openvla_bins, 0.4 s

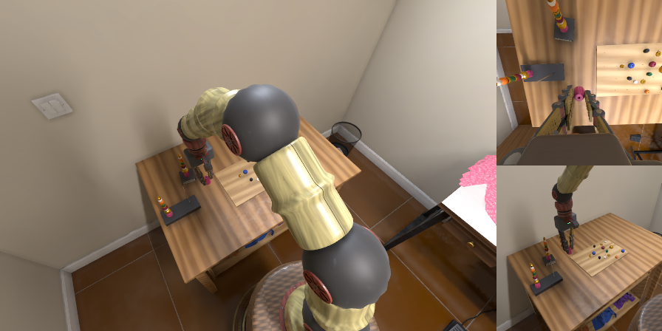R -171 46 911, 1 58 81, 84 -44 31, 22. Base. Camera 977, 0 -58 -81

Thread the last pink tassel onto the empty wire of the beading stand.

72 131 104 128 128 128 29 128 128 128
